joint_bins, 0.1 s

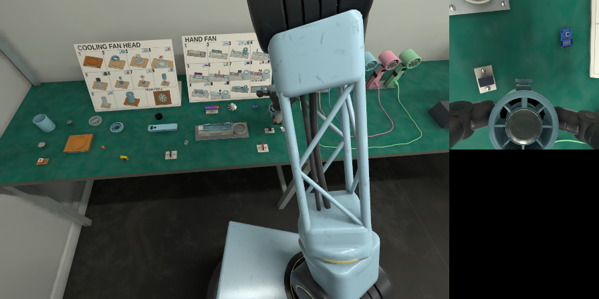R joints -44 32 -41 120 59 24 -46, 696 120 108, 33 7 -94, 94 7 34, 50, tips 0 -39 164, 30 95 176, 0 35 161, -30 95 176. Torso joints 458. Camera 10 216 796, 54 10 -83, 18 -98 0

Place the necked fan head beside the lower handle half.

122 128 128 128 128 131 131 59 128 128 128 128 128 128 128 128 128 128 128 128 129
